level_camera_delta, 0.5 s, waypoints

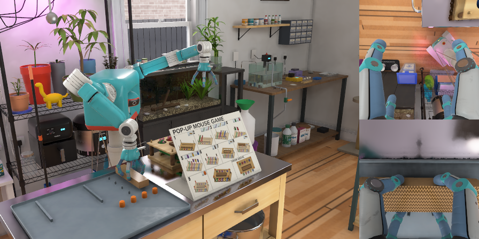R -225 669 1376, 0 100 0, -9 0 -100, 69, tips 0 -41 122, 39 0 122, 0 41 123, -40 0 123. L 141 399 2045, 0 100 0, -10 0 -99, 126, tips 0 73 123, 73 0 123, 0 -73 123, -73 0 123. Base. Camera 1625, -1 29 96, 100 2 0

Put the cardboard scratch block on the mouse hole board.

R525418524500518500486t500521494i468500488m500468489r534500488 L500500500 B500500500
